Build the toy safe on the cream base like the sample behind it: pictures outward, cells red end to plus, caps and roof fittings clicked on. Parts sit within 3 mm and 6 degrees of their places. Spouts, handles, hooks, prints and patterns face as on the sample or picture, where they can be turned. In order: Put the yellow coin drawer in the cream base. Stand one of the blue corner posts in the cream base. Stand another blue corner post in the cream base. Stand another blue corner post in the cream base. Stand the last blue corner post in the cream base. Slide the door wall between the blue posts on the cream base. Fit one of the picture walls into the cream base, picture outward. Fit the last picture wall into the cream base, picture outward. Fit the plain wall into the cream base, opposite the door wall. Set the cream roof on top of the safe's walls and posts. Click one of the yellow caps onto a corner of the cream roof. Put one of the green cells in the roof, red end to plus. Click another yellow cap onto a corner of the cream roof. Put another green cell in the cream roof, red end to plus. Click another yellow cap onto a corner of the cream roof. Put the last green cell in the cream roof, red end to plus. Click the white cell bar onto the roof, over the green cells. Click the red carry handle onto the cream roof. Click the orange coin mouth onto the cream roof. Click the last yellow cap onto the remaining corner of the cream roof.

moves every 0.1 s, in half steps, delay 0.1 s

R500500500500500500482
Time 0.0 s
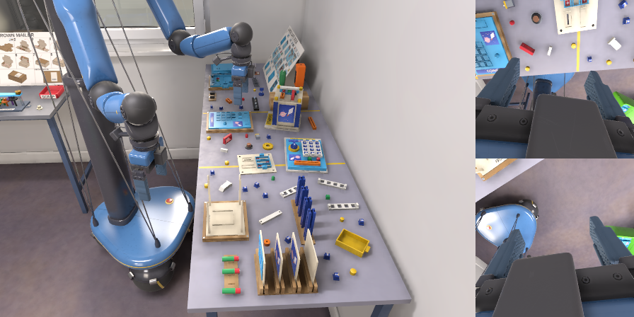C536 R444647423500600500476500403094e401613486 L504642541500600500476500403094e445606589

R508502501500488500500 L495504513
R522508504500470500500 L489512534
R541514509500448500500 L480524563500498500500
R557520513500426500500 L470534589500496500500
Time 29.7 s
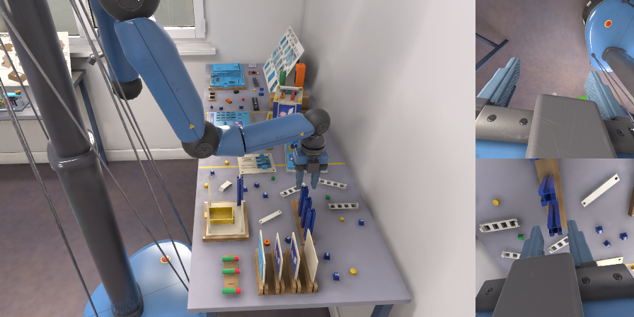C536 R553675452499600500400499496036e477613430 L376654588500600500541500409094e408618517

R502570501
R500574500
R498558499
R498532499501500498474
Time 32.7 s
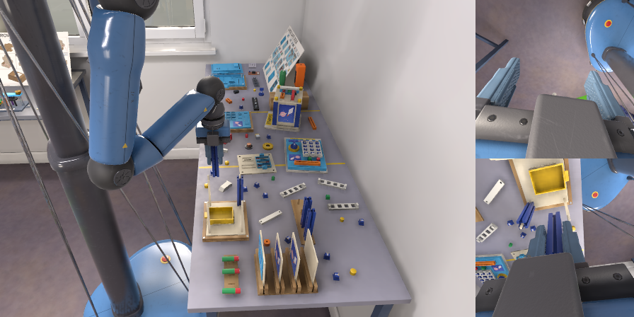C536 R481653458501600500400501496023e430613400 L376654587500600500541500409094e408618517

R475508516
hold
hold
hold
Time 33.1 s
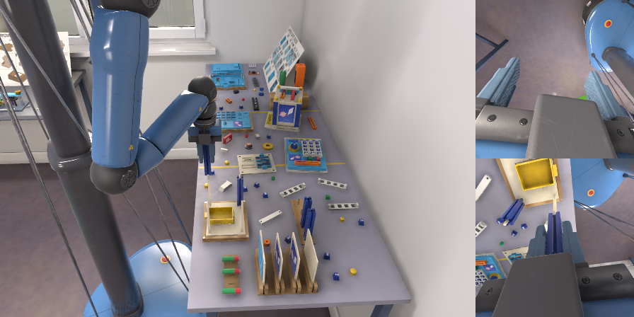C536 R476654461500600500400500496023e433612396 L376654588500600500541500409094e408618517

R500512500
R501522503
R501526503
R500524500
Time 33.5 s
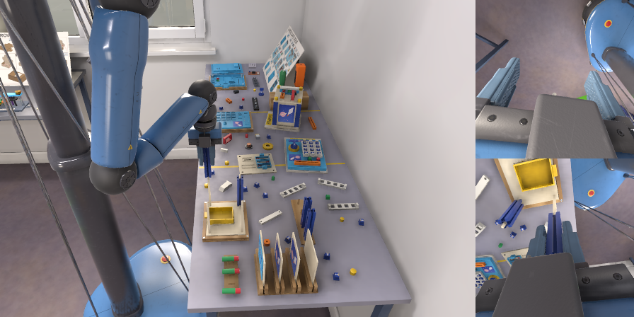C536 R476657461500600500400500496023e433612396 L376654587500600500541500409094e408618517

R500526500
R500530500
R498548499
R500568500
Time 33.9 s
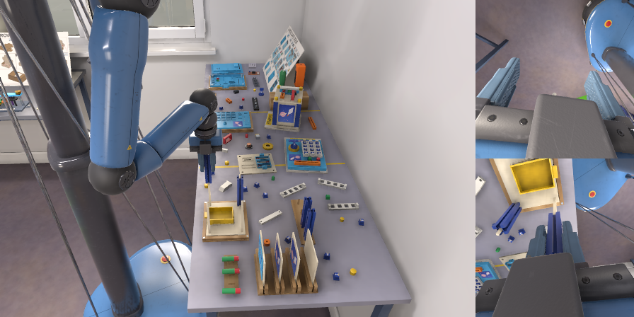C536 R476666461500600500400500496023e432612395 L376654587500600500541500409094e408618517

R500584500
R500588500
R500574500
R500554500
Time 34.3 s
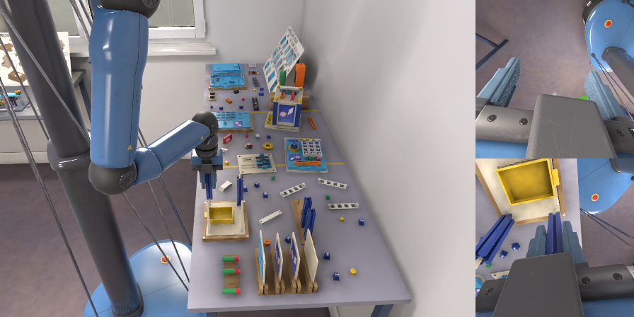C536 R476682461500600500400500496023e432612395 L376654587500600500541500409094e408618517

R500534500
R500518500500500500513
R500508500
R500504500
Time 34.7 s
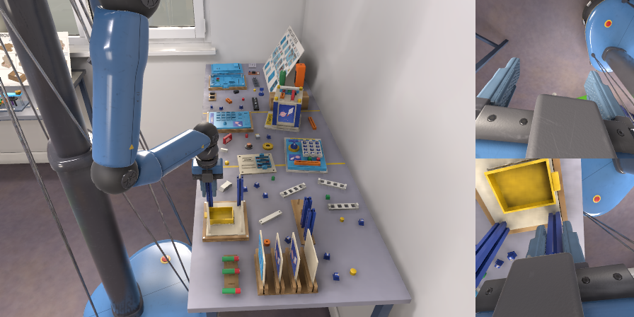C536 R476689461500600500400500496023e433612396 L376654588500600500541500409094e408618517

R500504500
hold
hold
hold
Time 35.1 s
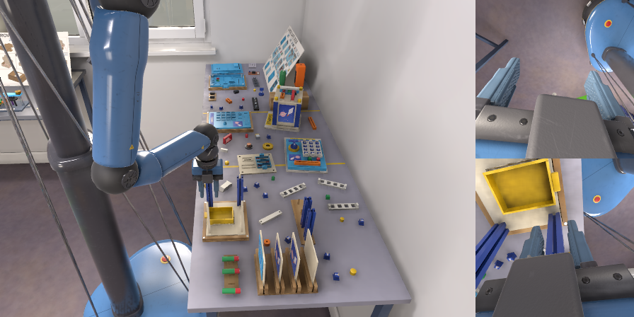C536 R476690461500600500400500496036e433612396 L376654587500600500541500409094e408618517

hold
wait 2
R500476500
R500450500
R500426500
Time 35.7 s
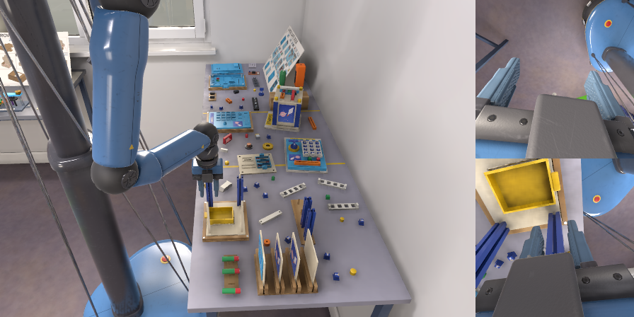C536 R477688461500600500400500496036e433612396 L376654587500600500541500409094e408618517

R500412500
R501424498
R508442497500504500500
R531450492500508500500
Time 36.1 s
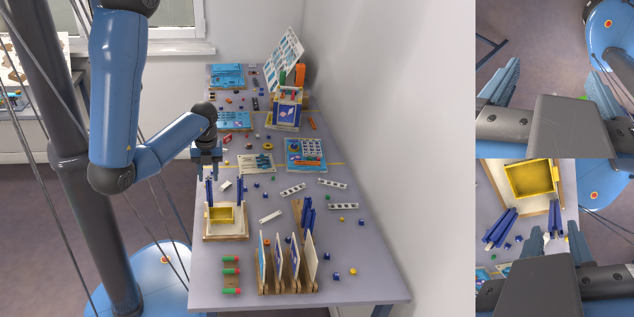C536 R477671461500600500400500496036e432611395 L376654588500600500541500409094e408618517

R560456484500512500500
R588474476
R609492471
R619506468498496499500
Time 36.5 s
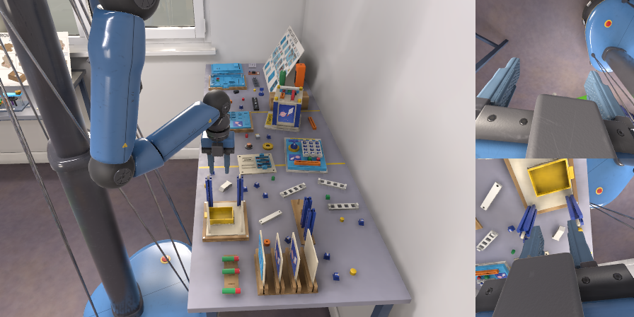C536 R492662457500600501400500503036e432615408 L376654587500600500541500409094e408618517

R622516467498494499500
R620522466498494499500
R618524466498494499500
R617526467499494497500
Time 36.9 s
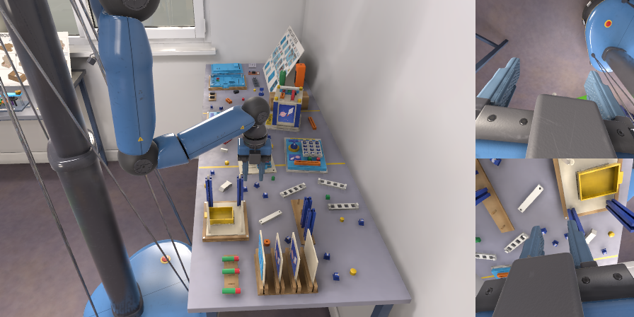C536 R518665450499600501400499499036e447618421 L376654588500600500541500409094e408618517

R619526468
R615526469
R605524471498498499500
R583518478
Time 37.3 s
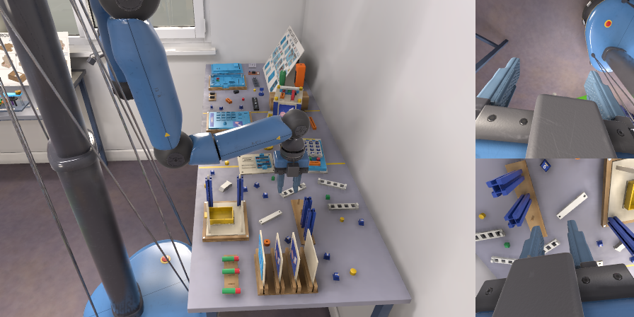C536 R540670443499600501400500497036e463617425 L376654588500600500541500409094e408618517

R557512485
R528506494
hold
hold
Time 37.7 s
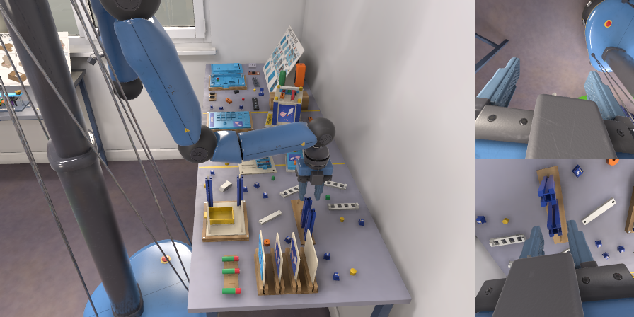C536 R554673440499600500400499496036e475614426 L376654588500600500541500409094e408618517

hold
R500526500
R502554501
R502570501
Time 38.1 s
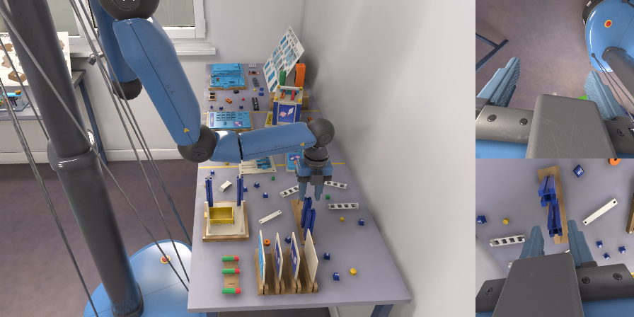C536 R553675440500600500400500496036e475614426 L376654588500600500541500409094e408618517

R500574500
R498558499
R498534499501500498474
R500514500
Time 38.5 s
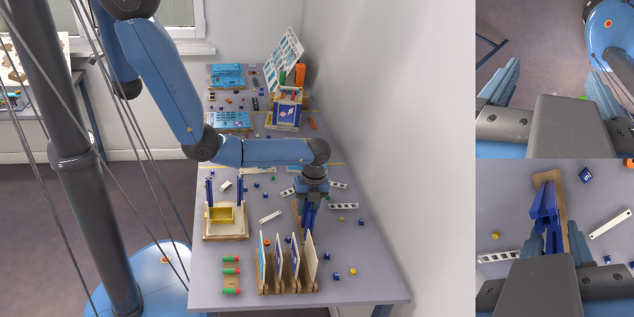C536 R554691440500600500400500496036e477614427 L376654587500600500541500409094e408618517

R500504500
hold
R500500500
hold
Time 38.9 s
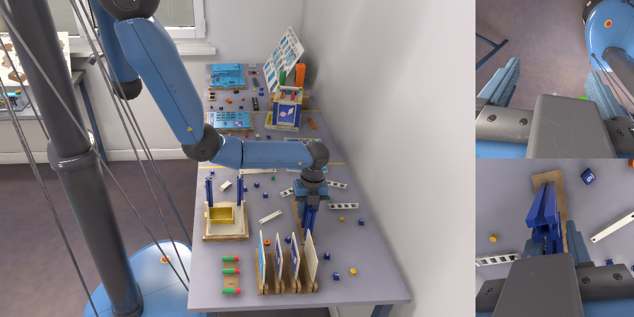C536 R554692440500600500400500496025e477614427 L376654588500600500541500409094e408618517

hold
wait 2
R500474500
R497446501
R485424499
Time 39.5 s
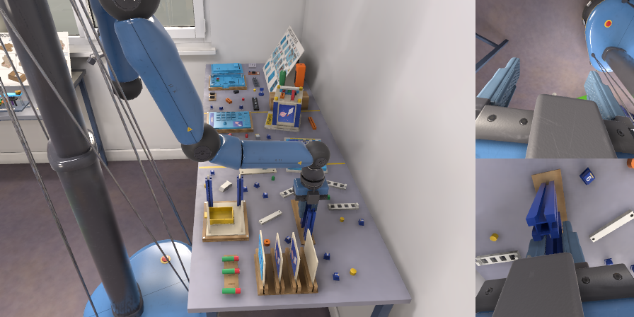C536 R554690440500600500400500496023e477614427 L376654588500600500541500409094e408618517

R465412495
R435410490
R408416489499500502500
R392426487
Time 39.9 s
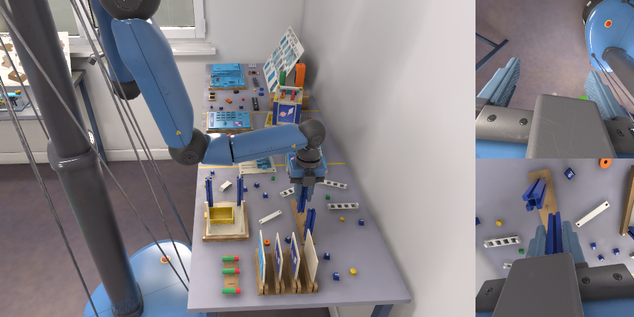C536 R546672439501600500400501496023e467616425 L376654588500600500541500409094e408618517

R383434486
R378444484
R376454483
R372466483
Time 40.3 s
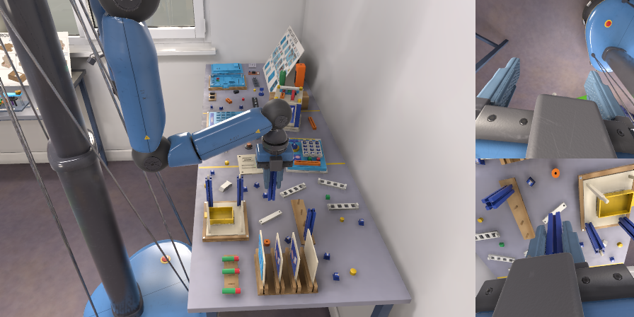C536 R521657436501600500400501496023e445618421 L376654588500600500541500409094e408618517

R369478484
R369492484
R377504485
R406512488
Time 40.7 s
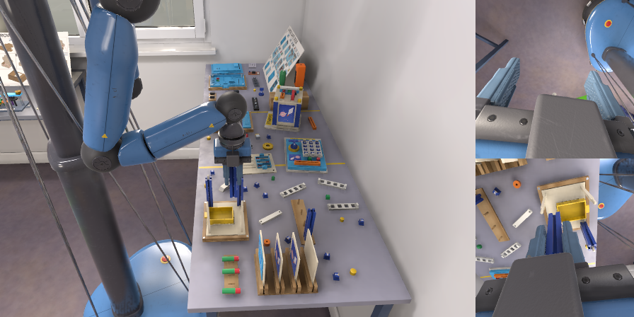C536 R493652432500600500400500496023e417611414 L376654588500600500541500409094e408618517

R437514491
R469508497
hold
hold
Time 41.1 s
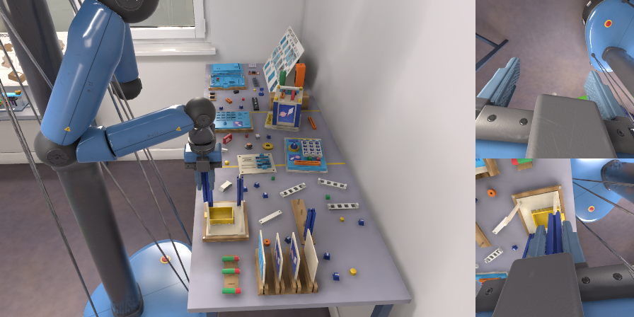C536 R477654430500600500400500496023e401602407 L376654587500600500541500409094e408618517

hold
R500510500
R500522500
R500526500
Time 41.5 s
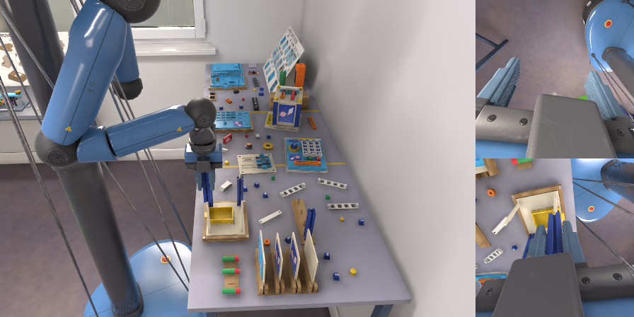C536 R478655430500600500400500496023e402602407 L376654588500600500541500409094e408618517

R500524500
R500524500
R500530500
R500550500
